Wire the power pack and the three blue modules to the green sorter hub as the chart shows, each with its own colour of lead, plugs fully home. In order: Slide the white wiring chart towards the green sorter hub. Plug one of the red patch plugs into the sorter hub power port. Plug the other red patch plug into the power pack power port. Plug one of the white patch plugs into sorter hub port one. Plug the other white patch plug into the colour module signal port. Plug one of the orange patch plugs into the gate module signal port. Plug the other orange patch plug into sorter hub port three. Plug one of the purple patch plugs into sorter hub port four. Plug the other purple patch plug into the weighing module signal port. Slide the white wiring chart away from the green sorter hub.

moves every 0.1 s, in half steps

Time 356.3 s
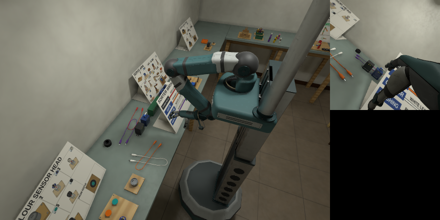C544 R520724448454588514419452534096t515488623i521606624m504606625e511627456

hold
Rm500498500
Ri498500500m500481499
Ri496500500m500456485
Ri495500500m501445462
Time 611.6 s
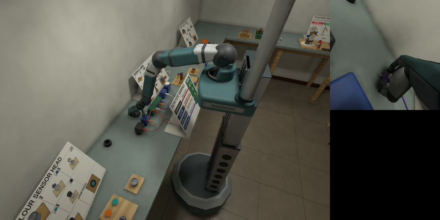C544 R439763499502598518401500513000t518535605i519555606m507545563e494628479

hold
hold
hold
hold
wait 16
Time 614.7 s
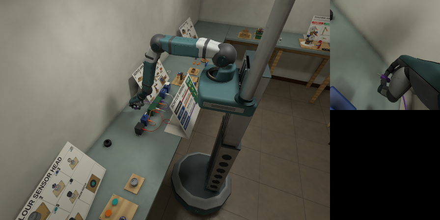C544 R444742502505600503407503535000t518535606i519555606m507545563e493604483

R538420522470548496500
R541420523472550498500
R542420524472552498500
R545420525474550499500
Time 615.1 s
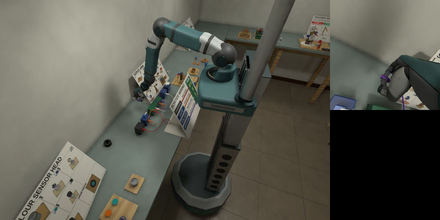C544 R452725505502598481425515564000t518535606i519555606m507545563e498585487

R547420528476550497500
R554420530478550496500
R559420534480548497500
R565420540483546497500
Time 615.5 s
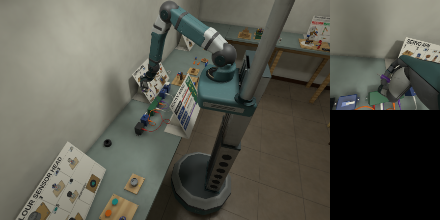C544 R463708510493594466452527583000t518535606i519555606m507545563e507568490

R570422543486544498500
R573424547486542498500
R576426549488540497500
R579428552489540498500
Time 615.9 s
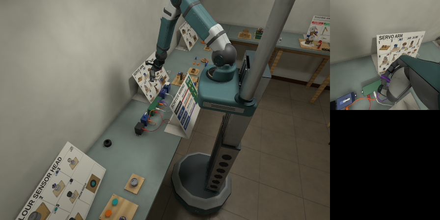C544 R477692519482590460479536591000t518535606i519555606m507545563e521553492

R581432555490540497500
R585446564490540497500
R587464573492540499500
R581496582494538499500
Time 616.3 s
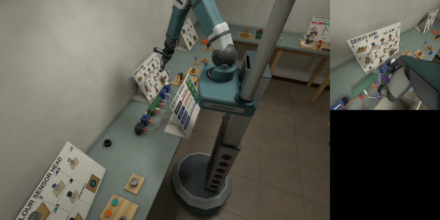C544 R494680531471588462507542591000t518535606i519555606m507545563e535544494

R574528590494534499500
R561558589496528498500
R550578584500520500500
R541588579502514499500
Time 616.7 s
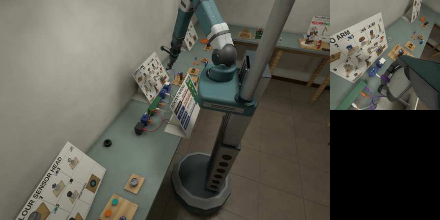C544 R506690549464587466525544586000t518535606i519555606m507545563e539553507

R536592575502512499500
R535594573503512500500
R534598572503510500500
R531604564503508500500
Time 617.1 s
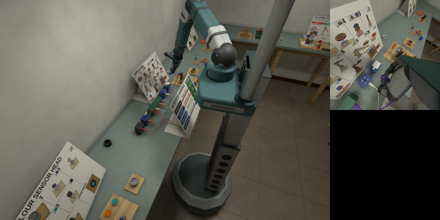C544 R512710564462587469532544584000t518535606i519555606m507545563e540572520

R528612553
R524622537504502499500t503520488
R520628525504500499500
R516624516504498499500
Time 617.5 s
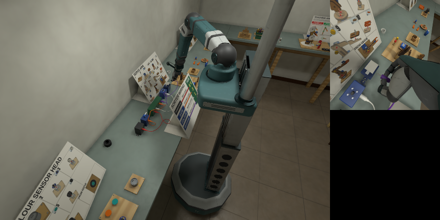C544 R516735572462588471534543584000t518535606i519555606m507545563e542596528

R513614511504496499500
R509588506
R506558501
R504530499
